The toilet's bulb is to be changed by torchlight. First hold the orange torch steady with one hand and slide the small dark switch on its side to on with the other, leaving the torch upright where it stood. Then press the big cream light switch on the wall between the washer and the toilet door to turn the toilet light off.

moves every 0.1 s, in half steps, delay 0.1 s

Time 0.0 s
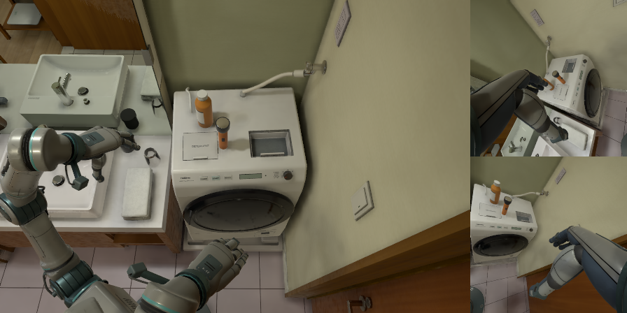C563 R491673275500600499563501577093t515490622i521603619m504605623r487605619l472601598e498693206 L432676337500600500437500422093t515510622i521397619m504395623r487394619l472398598e366699317

hold
Rt507504501i500503499m500501500
Rt534523501i501509496m500510498r500504498
Rt556553489i503523487m500522492r498514493l497504497
Rt553579469i505530479m500532485r497523486l494509493
Rt518589454i505527478m501531481r496529478l491515487
Rt488570459l491515485
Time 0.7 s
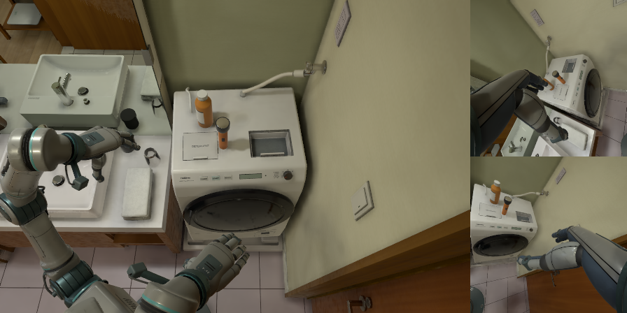C563 R491673275500600499563501577084t559520620i523618612m504619619r487613616l470603597e498693206 L432676337500600500437500422093t515510622i521397619m504395623r487394619l472398598e366699317

Rt481537478i501503497m500510491l495507493
Rt487511495i500499501m500505495r499506494
Rt493497507i501493508m500479515r500493507l499499501
Rt490489514i502483514m500425520r502455523l502478515
Rt482483516i503483514m501391489r506406509l511439514
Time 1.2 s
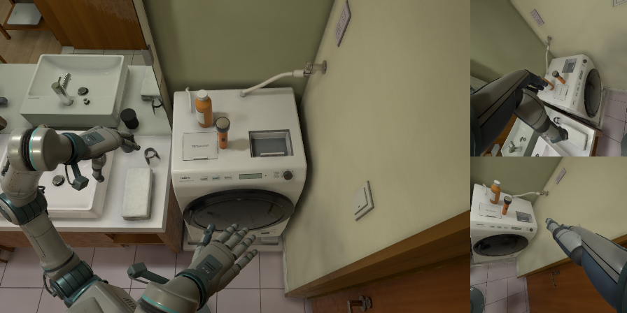C563 R491673275500600499563501577025t559600577i527636597m504644604r483639596l461617585e498693206 L432676337500600500437500422093t515510622i521397619m504395623r487394619l472398598e366699317

Rt476482512i501481513m501406459r508398469l518419491
Rt483488506i500487507m501451457l516432469
Rt491496500i500491504r503473464l512467468
Rt497497501i500496502m500497491r501495488
Rt499498502m500498493r500498491l502498491 Lt500499500i500501500m500501500r500501500l500501500
